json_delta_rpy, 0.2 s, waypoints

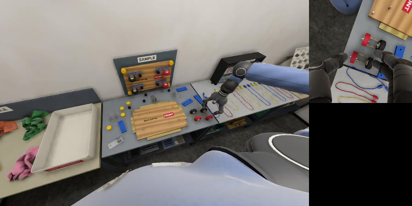R 486 -558 173, -2 9 -100, 92 39 2, 65, tips 0 -45 177, 15 43 178, -15 43 178. Camera 127 -27 865, 60 -13 -79, -22 -98 -1

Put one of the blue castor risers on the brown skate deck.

{"arm": {"position": {"x": 3.8, "y": 6.2, "z": 3.3}, "rotation": {"roll": -0.8, "pitch": -0.3, "yaw": 0.0}, "thumb": {"thumb_x": 0.0, "thumb_y": -0.2, "thumb_z": 0.0}, "index": {"index_x": 0.0, "index_y": 0.4, "index_z": 0.1}, "middle": {"middle_x": 0.0, "middle_y": 0.4, "middle_z": 0.0}}}
